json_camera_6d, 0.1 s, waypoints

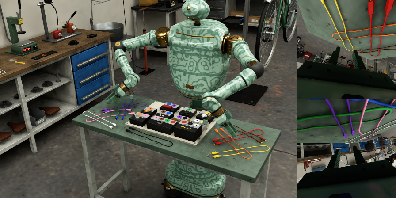R -263 8 2198, -78 62 12, 19 41 -89, 40. L 436 171 1725, 62 78 11, 27 -35 90, 40. Base. Camera 1877, -5 -90 -43
{"right": {"position": [-0.263, 0.008, 2.198], "rotation": [0.599, 0.672, 0.435, 0.186, 0.411, -0.892], "gripper": 0.040}, "left": {"position": [0.436, 0.171, 1.725], "rotation": [-0.734, 0.528, 0.427, 0.272, -0.347, 0.897], "gripper": 0.040}, "base": [0.000, 0.000, 0.000]}

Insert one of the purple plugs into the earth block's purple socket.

{"right": {"position": [-0.263, 0.008, 2.198], "rotation": [0.604, 0.671, 0.431, 0.183, 0.409, -0.894], "gripper": 0.040}, "left": {"position": [0.438, 0.189, 1.733], "rotation": [-0.688, 0.516, 0.510, 0.328, -0.405, 0.853], "gripper": 0.040}, "base": [0.000, 0.000, 0.000]}
